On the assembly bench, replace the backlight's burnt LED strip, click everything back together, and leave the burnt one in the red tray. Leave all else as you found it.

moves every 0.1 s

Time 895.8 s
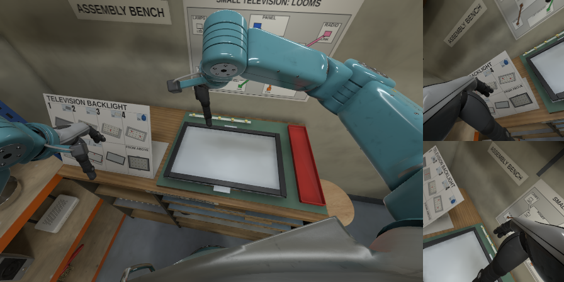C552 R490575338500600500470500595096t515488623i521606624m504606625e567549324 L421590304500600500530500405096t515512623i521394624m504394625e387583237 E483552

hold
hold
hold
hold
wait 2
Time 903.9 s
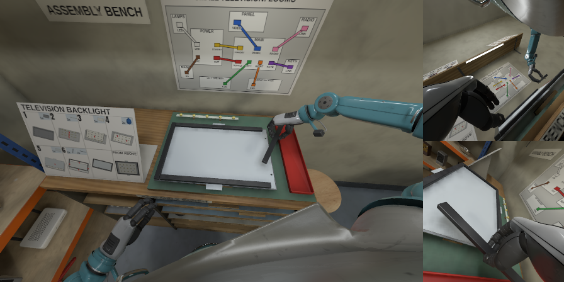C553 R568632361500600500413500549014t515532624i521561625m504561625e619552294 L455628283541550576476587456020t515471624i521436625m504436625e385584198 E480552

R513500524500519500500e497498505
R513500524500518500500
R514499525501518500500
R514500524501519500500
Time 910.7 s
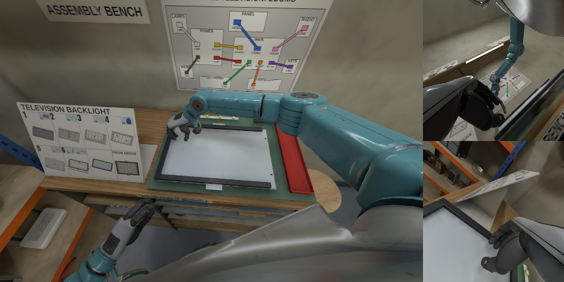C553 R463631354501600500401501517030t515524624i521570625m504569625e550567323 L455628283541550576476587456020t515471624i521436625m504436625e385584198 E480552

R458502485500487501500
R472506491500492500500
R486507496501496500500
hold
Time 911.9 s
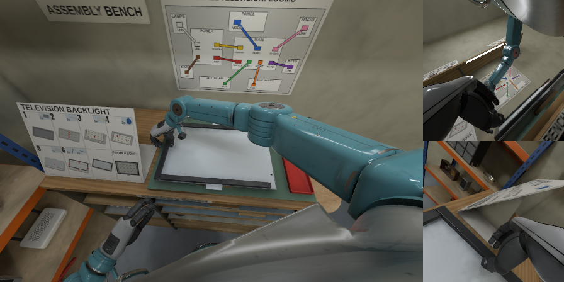C553 R450637350500600500400500503030t515524624i521570625m504569625e533571317 L455628283541550576476587456020t515471624i521436625m504436625e385584198 E480552

R500508500
R500502500500500501500
hold
hold
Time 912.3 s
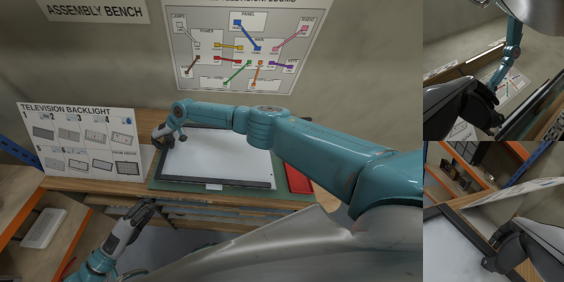C553 R450639350499600500400499503030t515524624i521570625m504569625e533572317 L455628283541550576476587456020t515471624i521436625m504436625e385584198 E480552

hold
Rt500504500i500497500m500495500
hold
Rt500504500i500497500m500495500
Rt500504500i500497500m500495500
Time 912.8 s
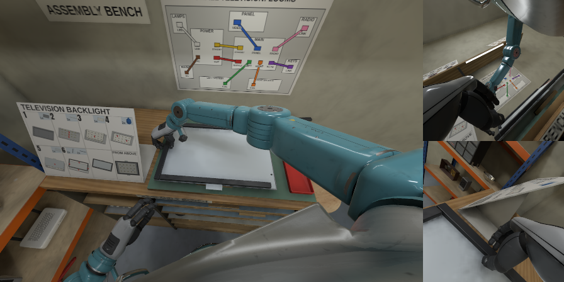C553 R450639350499600500400499503023t515528624i521567625m504564625e533572317 L455628283541550576476587456020t515471624i521436625m504436625e385584198 E480552

Rt500504500i500497500m500495500
Rt500504500i500497500m500495500
Rt500499500i500497501m500499500
Ri500497501
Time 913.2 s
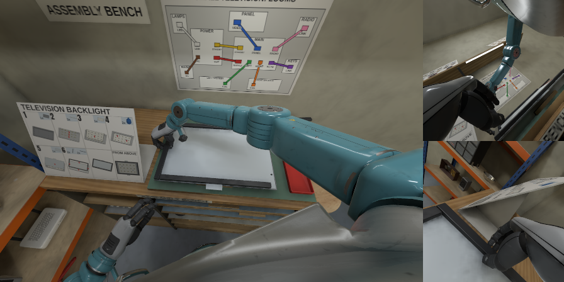C553 R450639350499600500400499503018t515529625i521563625m504561626e533572317 L455628283541550576476587456020t515471624i521436625m504436625e385584198 E480552

Ri500496500
Ri500493500
Rt500507499i500495499m501496499
Rt501517495i500490496m501493497
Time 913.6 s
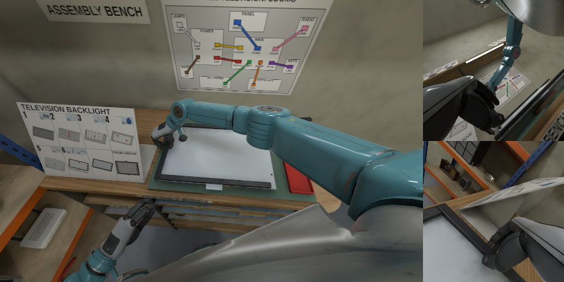C553 R450639350499600500400499503017t515528624i521561627m504561626e533572317 L455628283541550576476587456020t515471624i521436625m504436625e385584198 E480552

R501501500t502525491i499484493m501491496
Rt503526490i499483492m500491495
R500499500i499482493m500490496
R500498500
R500496500e501494503
R500495500e502494504
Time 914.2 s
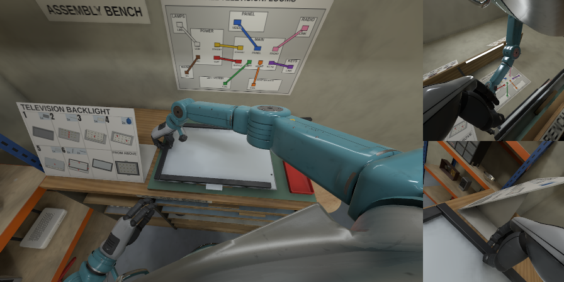C553 R450639350500600500400500503014t516531624i522560626m504560625e533571317 L455628283541550576476587456020t515471624i521436625m504436625e385584198 E480552

R500496500
hold
hold
hold
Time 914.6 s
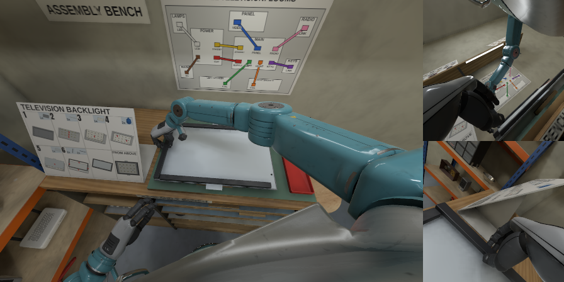C553 R450638350500600500400500503014t516531624i522560626m504560626e534570318 L455628283541550576476587456020t515471624i521436625m504436625e385584198 E480552

R504488501
R509479503500501500500
R522482508500507499500
R535493511500513500500
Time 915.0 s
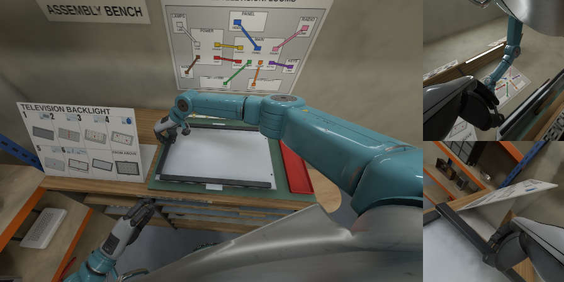C553 R456632352500600500400500510014t516531624i522560626m504560626e541567321 L455628283541550576476587456020t515471624i521436625m504436625e385584198 E480552

R545498514500517500500
R549500516499518500500
R550500517499518500500e546494502
R550500516500517500500e544494499
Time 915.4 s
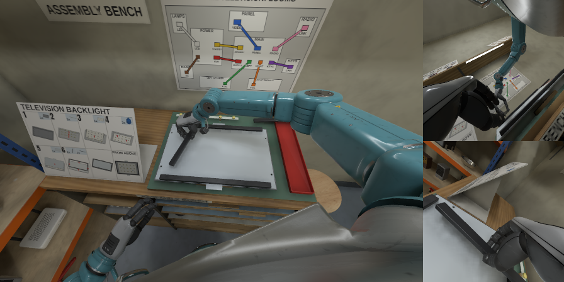C553 R477631359500600500406500535014t516531624i522560626m504560626e561566323 L455628283541550576476587456020t515471624i521436625m504436625e385583198 E480552

R551500516500517500500e542495496
R551500517499518500500e539496493
R551501517499518500500e536496491
R550501516500518500500e534496490
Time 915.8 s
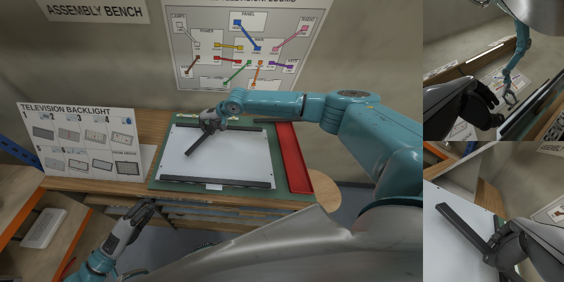C553 R498632367499600500418500558014t516531624i522560626m504560626e578564321 L455628283541550576476587456020t515471624i521436625m504436625e385584198 E480552

R550500516500518500500
R551500517500518499500
R551500517500517499500
R551500517500517500500
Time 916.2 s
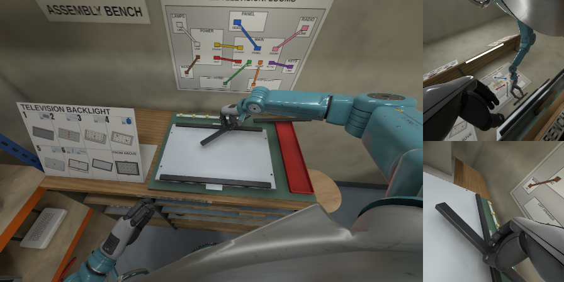C553 R519632374500600500436500577014t516531624i522560626m504560626e591562316 L455628283541550576476587456020t515471624i521436625m504436625e385584198 E480552

R551500517500518500500
R551500517500518500500
R550500516500518500500
R550500516500518499500e515492492
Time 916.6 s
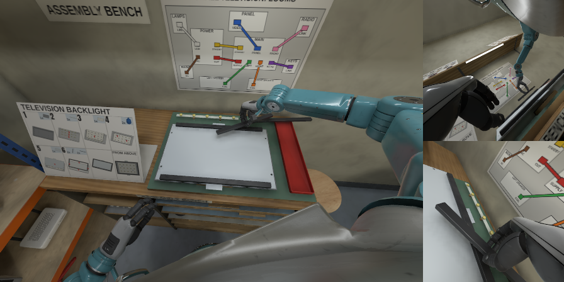C553 R538632380499600500455500589014t516531624i522560626m504560626e600561311 L455628283541550576476587456020t515471624i521436625m504436625e385584198 E480552

R551500517500518499500
R551500517500517500500
R551500517500518500500
R551500517500518499500
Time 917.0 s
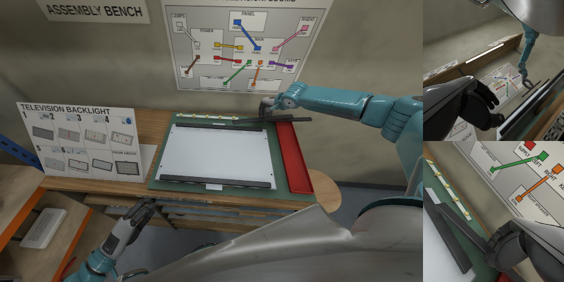C553 R559632388499600500480500598014t516531624i522560626m504560626e604558308 L455628283541550576476587456020t515471624i521436625m504436625e385584198 E480552

R550500517500518499500
R550500516500518500500
R548500516501518500500
R543502514501516500500
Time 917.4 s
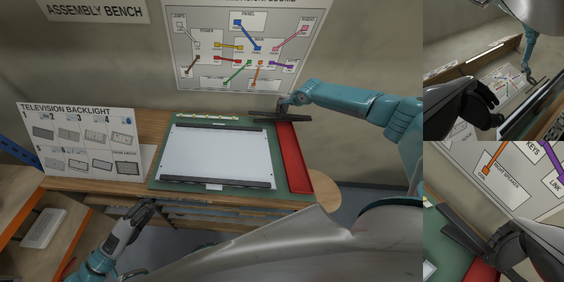C553 R582632396499600500509500600014t516531624i522560626m504560626e605558308 L455628283541550576476587456020t515471624i521436625m504436625e385584198 E480552

R528509509500510499500
R514515505500504499500e492504506
R505512502
hold
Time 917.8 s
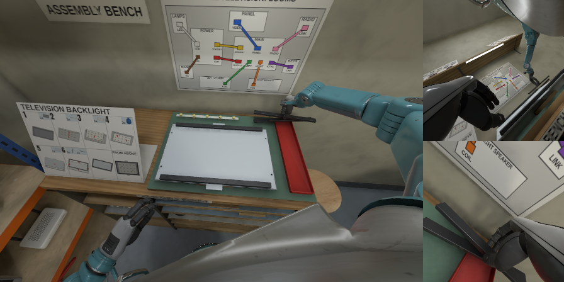C553 R588636398500600500515500599014t516531624i522560626m504560626e603560309 L455628283541550576476587456020t515471624i521436625m504436625e385584198 E480552

hold
hold
R499506500500500499500
R498511500
R498509500500500499500
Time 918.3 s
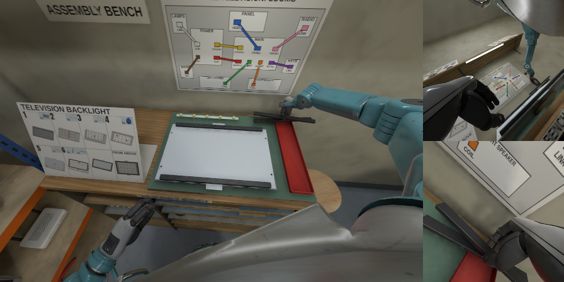C553 R588639398501600500515500599014t516531624i522560626m504560626e602561309 L455628283541550576476587456020t515471624i521436625m504436625e385584198 E480552

hold
hold
Rt502519493i498487495m500492496
Rt501507499i499496499m500497499
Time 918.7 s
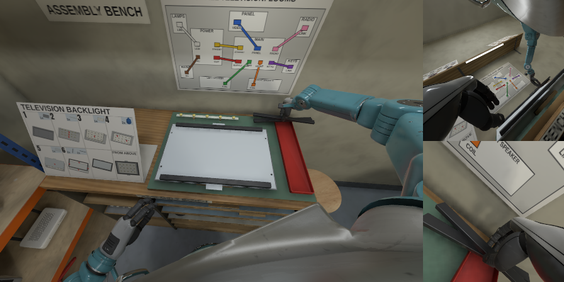C553 R588639398501600500515500599014t516531624i522560626m504560626e602561310 L455628283541550576476587456020t515471624i521436625m504436625e385584198 E480552

Rt500499500i500501500m500501500
Rt500499500i501501500m500502500
Rt500499500i501502500m500502500
Rt500498500i500502500m500503500
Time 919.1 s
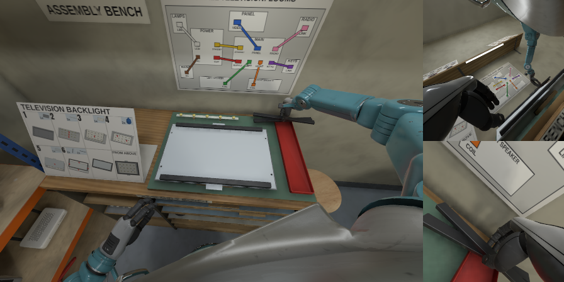C553 R588639398501600500515500599019t516528624i522562626m504562626e602561310 L455628283541550576476587456020t515471624i521436625m504436625e385584198 E480552

Rt500495500i500507500m500507500
Rt500494500m500507500
Rt500497500
Ri499502500
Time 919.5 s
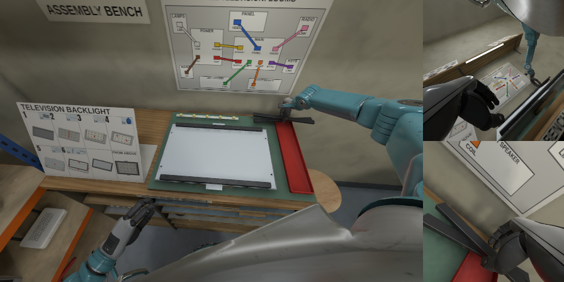C553 R588639398501600500515500599030t516523624i522569626m504569626e602561310 L455628283541550576476587456020t515471624i521436625m504436625e385584198 E480552

R500498500
R499487500
R495476499
R479476496
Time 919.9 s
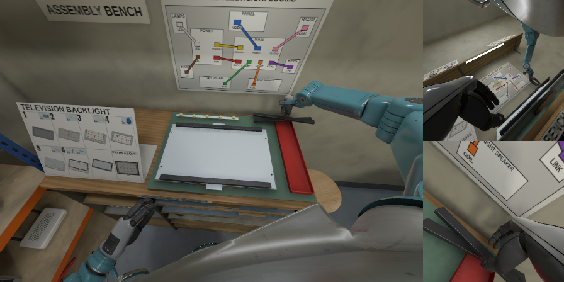C553 R587634398501600500515500599031t516524624i521569626m504570626e604559309 L455628283541550576476587456020t515471624i521436625m504436625e385584198 E480552

R462483493499498500500
R450491491
R447497490500498500500
R446500489500497501500
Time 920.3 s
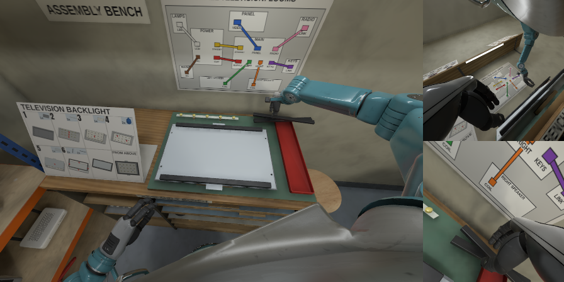C553 R568629394501600500513500599031t516524624i521569626m504570626e602559310 L455628283541550576476587456020t515471624i521436625m504436625e385584198 E480552

R446501489500497501500e484504511
R447500490500498500500
R446500490500498500500
R446500489499497500500
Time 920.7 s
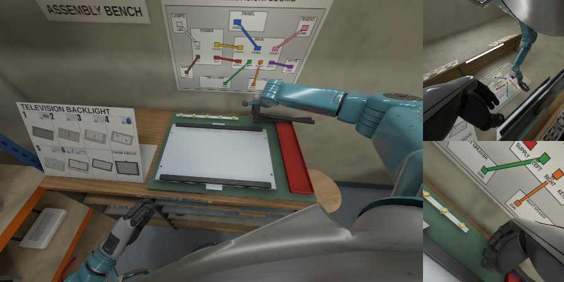C553 R546629389501600500509500600031t516524624i521569626m504570626e594561315 L455628283541550576476587456020t515471624i521436625m504436625e385584198 E480552

R446500489500497500500
R446500490500497500500
R447500490e468506511
R447500490500498501500e466504511
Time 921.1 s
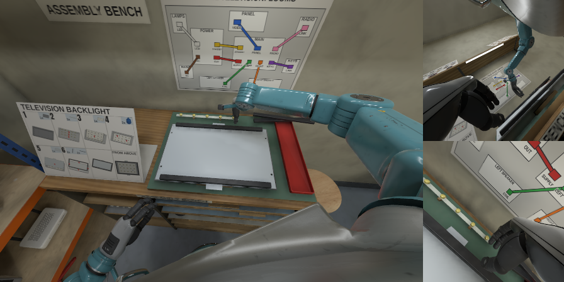C553 R523629384501600500506500600031t516524624i521569626m504570626e582565319 L455628283541550576476587456020t515471624i521436625m504436625e385584198 E480552

R450501490500497501500
R462507492
R478512496
R490510498
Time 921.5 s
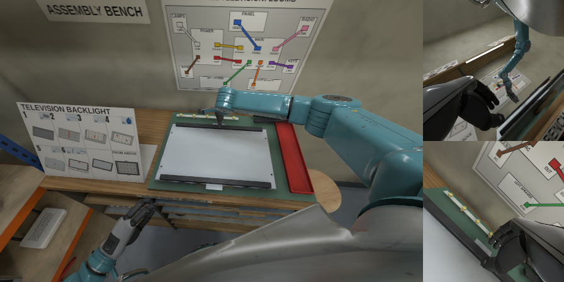C553 R508631381500600500503500600031t516524624i521569626m504570626e570568321 L455628283541550576476587456020t515471624i521436625m504436625e385584198 E480552

hold
hold
hold
R501507500
R501514500
